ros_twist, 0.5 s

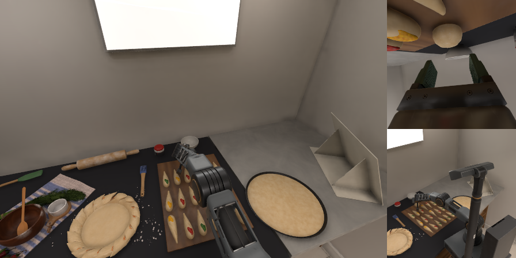R 795 123 82, 73 -20 -66, 25 97 -1, 70. Base. Camera 30 158 739, 84 -8 -54, -9 -100 0

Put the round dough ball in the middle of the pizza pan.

twist: {linear: {x: 0.009, y: -0.001, z: -0.004}, angular: {x: -0.01, y: 0.00, z: 0.04}}
gripper: {position: 0.070}
cmd_vel: {linear: {x: 0.000, y: 0.000}, angular: {z: 0.000}}
